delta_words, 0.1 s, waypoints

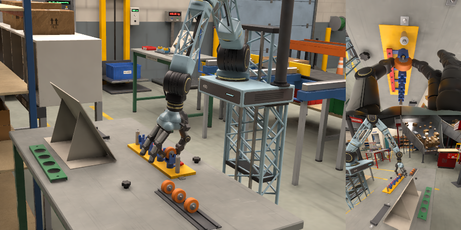R 7 567 1566, -7 99 11, -87 0 -49, 38, tips 0 -32 175, 30 94 176, 0 29 177, -30 101 174. Base. Camera 645, 1 26 97, 100 -3 0

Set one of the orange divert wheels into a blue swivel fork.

R down 3 tipaway 0 close 15t500514496i500500500m500480494r500500500 B500500500
